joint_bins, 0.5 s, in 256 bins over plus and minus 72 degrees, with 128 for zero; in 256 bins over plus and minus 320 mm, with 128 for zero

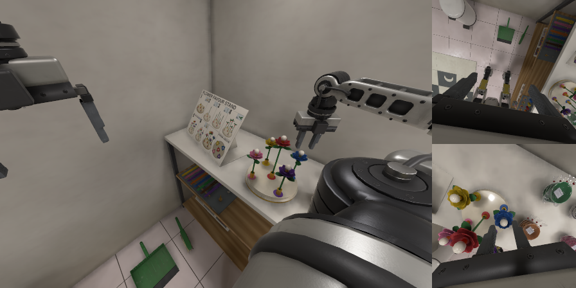R joints 82 124 -78 109 -88 92 38, 175 -587 206, 2 -7 -100, -80 -59 3, 34. L joints 125 9 -96 80 124 -96 71, 403 -14 370, 0 0 -100, 0 -100 0, 110. Torso joints 414. Base. Head -45 35. Camera 102 -62 505, 58 -58 -57, -71 -71 0

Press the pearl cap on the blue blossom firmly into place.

129 128 118 129 125 120 128 79 128 128 128 128 128 128 128 255 128 128 128 128 128 128
